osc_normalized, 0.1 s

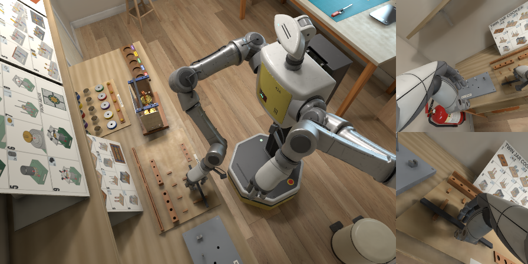R 574 135 880, 0 0 -100, 100 -3 0, 28, tips 15 29 135, 26 72 136, 7 73 136, -11 43 71. L 426 362 1254, 0 0 -100, -96 -26 0, 35, tips 14 -25 134, 26 -77 136, 7 -77 135, -11 -43 71. Base. Camera 659 554 2061, -15 -50 -85, -90 42 -8

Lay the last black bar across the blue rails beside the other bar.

[0.000, 0.000, 0.000, 0.000, 0.000, 0.000, 0.60, 0.003, 0.019, 0.000, 0.000, -0.019, 0.000, 0.000, -0.016, 0.000, 0.000, 0.000, 0.000, 0.000, 0.000, 0.000, 0.000, 0.000, 0.000, 0.32, 0.000, 0.000, 0.000, 0.000, 0.000, 0.000, 0.000, 0.000, 0.000, 0.000, 0.000, 0.000, 0.000, 0.000, 0.000]
